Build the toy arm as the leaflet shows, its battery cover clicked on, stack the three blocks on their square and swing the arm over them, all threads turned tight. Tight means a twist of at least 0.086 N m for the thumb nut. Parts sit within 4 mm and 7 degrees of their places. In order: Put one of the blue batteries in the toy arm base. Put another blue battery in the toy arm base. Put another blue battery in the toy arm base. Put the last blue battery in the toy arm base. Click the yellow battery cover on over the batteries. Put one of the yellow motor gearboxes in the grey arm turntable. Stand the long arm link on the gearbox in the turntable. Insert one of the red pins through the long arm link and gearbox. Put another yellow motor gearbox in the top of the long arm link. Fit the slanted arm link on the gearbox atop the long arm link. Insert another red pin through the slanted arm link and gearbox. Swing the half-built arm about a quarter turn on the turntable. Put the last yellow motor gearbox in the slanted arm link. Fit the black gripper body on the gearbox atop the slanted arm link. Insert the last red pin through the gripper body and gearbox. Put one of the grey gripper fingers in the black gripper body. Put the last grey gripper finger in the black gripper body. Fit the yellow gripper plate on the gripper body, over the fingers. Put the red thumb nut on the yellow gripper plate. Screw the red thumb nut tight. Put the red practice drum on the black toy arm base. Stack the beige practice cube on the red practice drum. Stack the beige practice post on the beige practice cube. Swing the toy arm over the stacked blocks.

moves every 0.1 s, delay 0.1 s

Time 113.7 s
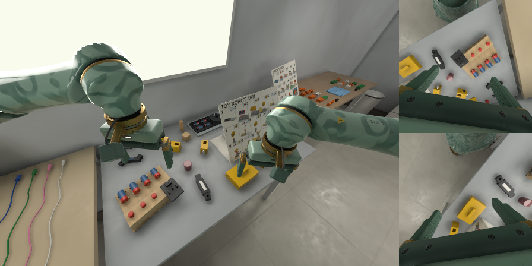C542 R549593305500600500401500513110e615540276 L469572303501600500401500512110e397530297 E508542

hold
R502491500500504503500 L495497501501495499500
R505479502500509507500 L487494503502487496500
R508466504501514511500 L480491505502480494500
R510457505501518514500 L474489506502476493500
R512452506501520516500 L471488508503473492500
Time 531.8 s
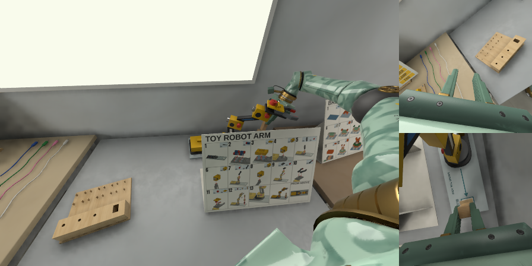C542 R587601387463593498489498599020e607539317 L361569267507570571570547447032e382537161 E471542

R500505500
hold
hold
hold
R500501500
R500502500
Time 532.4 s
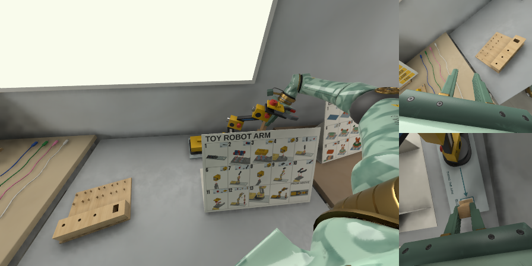C542 R587603387463593498489498599020e607540317 L361569267507570571570547447032e382537161 E471542

hold
hold
R500501499500500500518
hold
hold
R500500500
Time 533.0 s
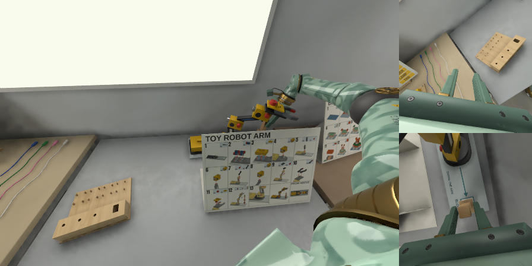C542 R587604387463593498489498599038e607540317 L361569267507570571570547447032e382537161 E471542

hold
hold
R505488500500500500526
R510475501
R513469500
R515470498
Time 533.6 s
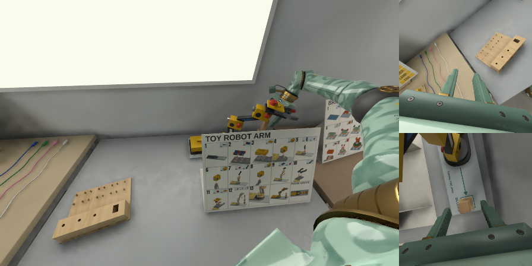C542 R589599387463593498489498599064e607538317 L361569267507570571570547447032e382537161 E471542

R520469494
R524469488
R523468485
R521466484
R519465484
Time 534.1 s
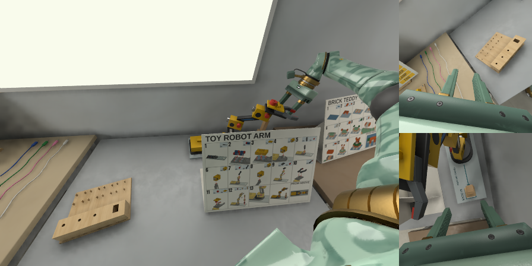C542 R600582383463593498489498599064e612534312 L361569267507570571570547447032e382537161 E471542

R518464483
R517464483500501500500
R517464484
R513463486499500499500
R507461488e497481499
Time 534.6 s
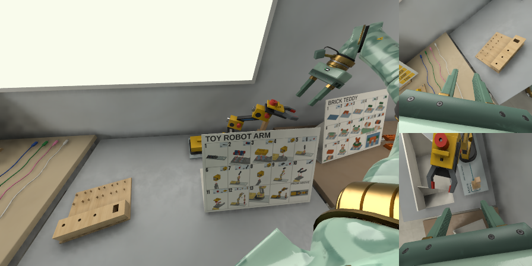C542 R610563374462593499490498599064e617532306 L361569267507570571570547447032e382537161 E471542

R492460495499503497500
R477461501499506496500
R463472505498507495500
R455483507498507495500
R452493506499507495500
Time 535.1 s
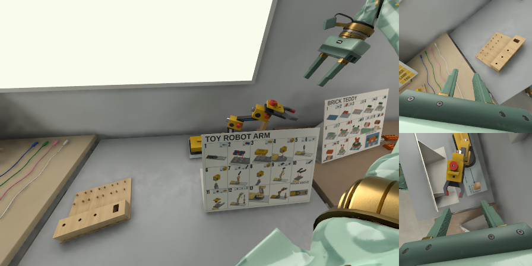C542 R603543372467595499498500600064e614523308 L361569268507570571570547447032e382537161 E471542

R450497505500507496500
R449499505500507496500
R449501506499507496500
R449506506499507496500
R452513505500507496500
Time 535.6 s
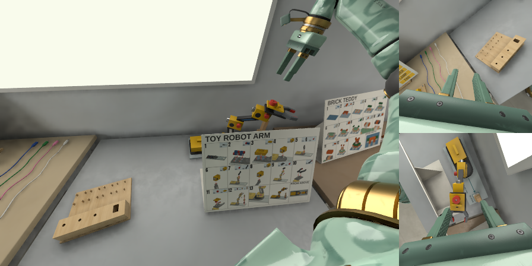C542 R575541375477597501511502599064e607521314 L361569268507570571570547447032e382537161 E471542

R458524503500508496500
R465534503500508497500
R474542502501507497500
R481546500501507497500
R485548499501507497500
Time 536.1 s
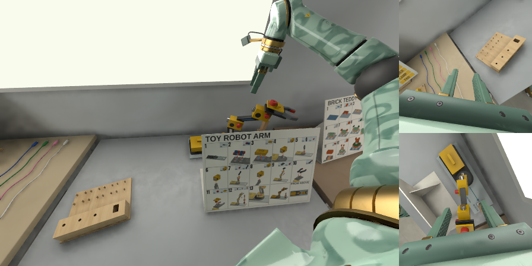C542 R554556378485599503525501597064e601526320 L361569268507570571570547447032e382537161 E471542

R488545500500506497500
R490536500500504498500
R493525500500503499500
R497512499
hold
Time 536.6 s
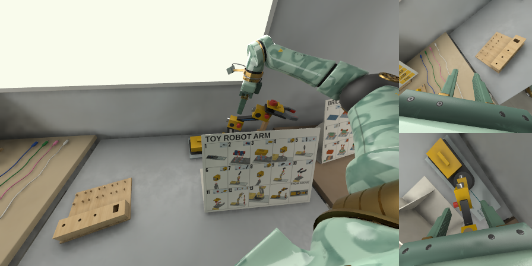C542 R547577378491599504535499594064e600534322 L361569268507570571570547447032e382537161 E471542

R501500500501500500500
hold
R499501500
R495509500
R491518500500499501500
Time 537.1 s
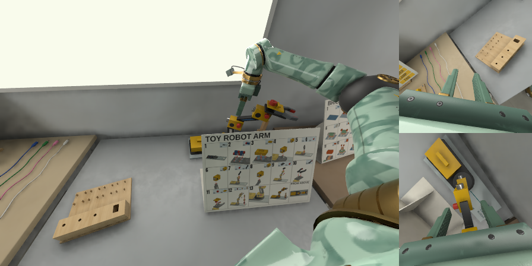C542 R547579378491599505536498593064e600535322 L361569268507570571570547447032e382537161 E471542

R489523501500498501500
R490524501
R493521501e496504503
R495517501
R497514500
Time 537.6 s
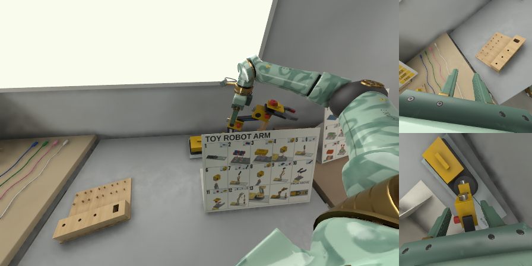C542 R542590378490599505534499594064e597538324 L361569267507570571570547447032e382537161 E471542

R499513500
R500507500
hold
hold
R501500499500499501460
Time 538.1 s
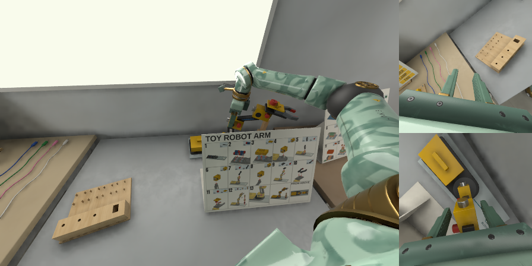C542 R541595379490599505534499594064e597539324 L361569267507570571570547447032e382537161 E471542

R501500499500499501460
R500499500500500500460
R500499500500500500490
R500499500500499500490
R500499500501496500490
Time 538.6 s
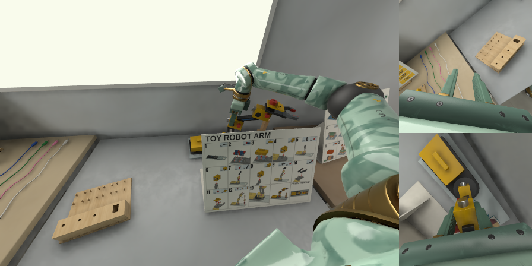C542 R541595379490599505534499594037e597540324 L361569267507570571570547447032e382537161 E471542

R500499501501492500500
R501499502500488500500
R501499502500486500500
R500499502501486500500
R500499502501486500500
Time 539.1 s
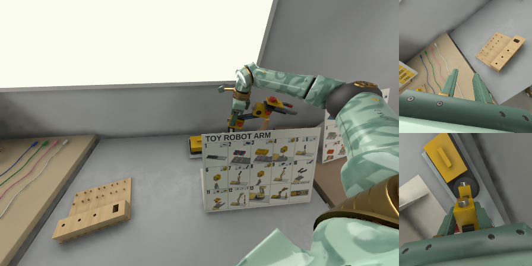C542 R541595379489599503518499598037e596539324 L361569267507570571570547447032e382537161 E471542

R500499502500485501500
R500499502500485501500
R499500502500486501500
R499500501500487501500
R499500501500490501500
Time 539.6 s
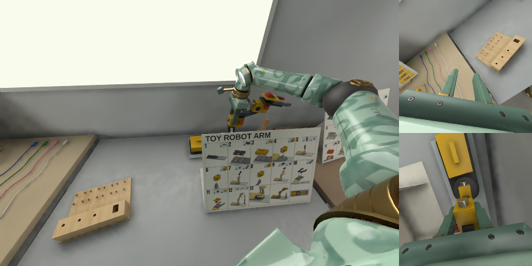C542 R541595381489599500491499600037e594539325 L361569267507570571570547447032e382537161 E471542

R499500500500493501500
R500500499500498501500
R500500499500503501500
R500500499500505501500
R500500498500505500500
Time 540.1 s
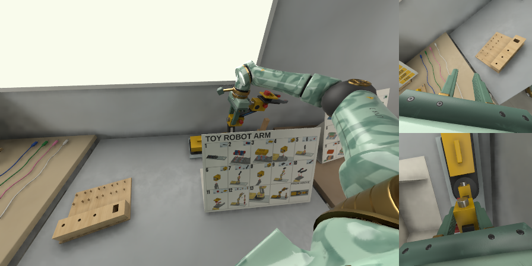C542 R541595381489599500484498599037e594539326 L361569267507570571570547447032e382537161 E471542

hold
hold
hold
R500499499499501501520
hold
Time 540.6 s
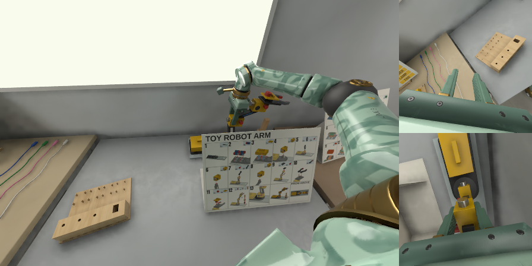C542 R541595381489599501488498599037e594539325 L361569267507570571570547447032e382537161 E471542

R500500500
hold
hold
hold
R502485500
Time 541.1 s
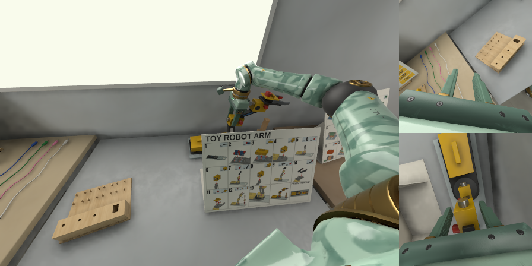C542 R541595381488599500489499599057e594539325 L361569267507570571570547447032e382537161 E471542

R503471500
R502465497501501500500
R499464494501503499500
R492462486503507499500
R485459477505511499500
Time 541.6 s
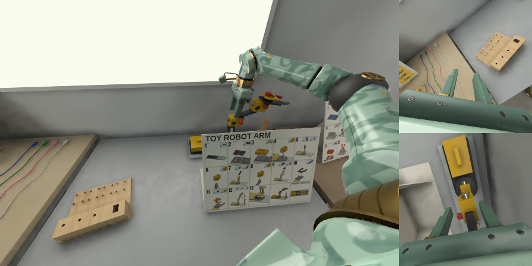C542 R542583380488599501490498599057e595534324 L361569267507570571570547447032e382537161 E471542

R483458472506514498500
R482457471506514498500
R481457472505514499500
R481458472505514499500
R481457471505514499500
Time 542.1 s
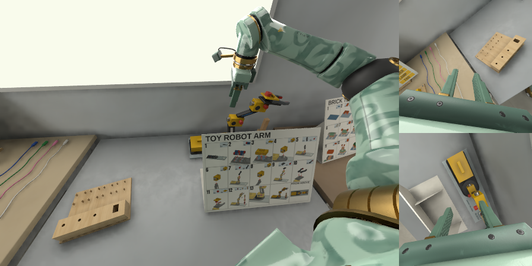C542 R532558365492599514515487598057e596526323 L361569267507570571570547447032e382537161 E471542

R482458471505514499500
R482459472505514499500
R483461474505513499500
R487469479504510499500
R491479485503507499500
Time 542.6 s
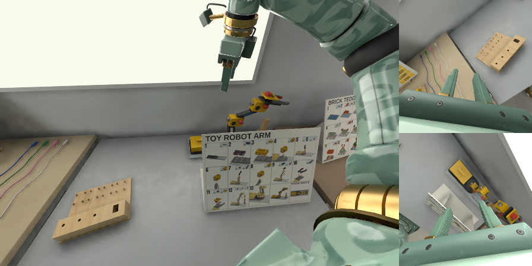C542 R523536350500597525540477589057e588512323 L361569267507570571570547447032e382537161 E471542

R495489492
hold
hold
hold
hold
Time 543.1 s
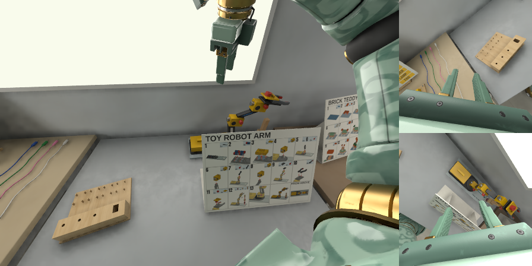C542 R520530346502596528545474585057e584507322 L361569267507570571570547447032e382537161 E471542

hold
hold
hold
hold
hold
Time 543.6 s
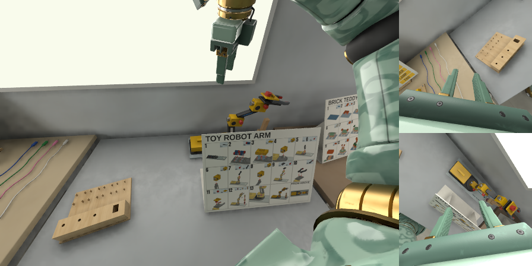C542 R520530346502596528545474586057e584507322 L361569267507570571570547447032e382537161 E471542

hold
hold
hold
hold
hold
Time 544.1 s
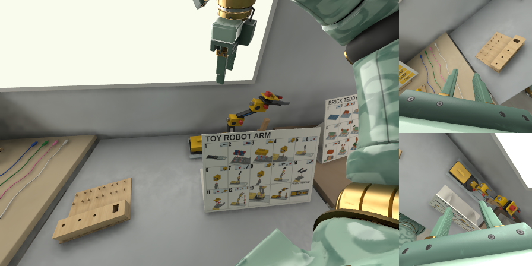C542 R520530346502596528545474586057e584507322 L361569267507570571570547447032e382537161 E471542

done
